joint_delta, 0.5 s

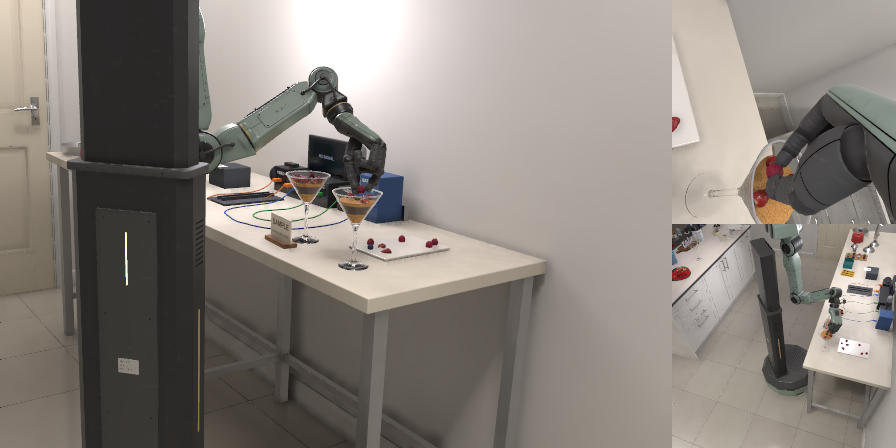R joints 57 1 124 -38 -100 17, 190 -409 194, -35 3 -94, -11 -99 1, 3, tips 20 41 148, 21 73 150, 8 53 88, -13 48 78. Torso joints 825. Base. Camera -1435 -651 478, 96 18 -23, 19 -98 5

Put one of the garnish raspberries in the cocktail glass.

R500499499500502502502t500499500i500502500m500500500r500500500 B500500500
